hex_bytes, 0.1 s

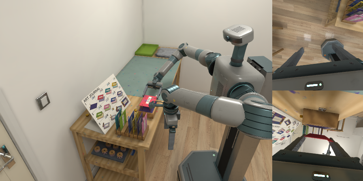R 80 905 1294, -33 19 -92, 94 0 -34, 107. L 132 724 677, 0 100 0, -1 0 100, 128. Base. Camera 1013, -2 55 84, 100 4 0

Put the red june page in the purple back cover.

80180181F800800800420800800800800800800000800800800
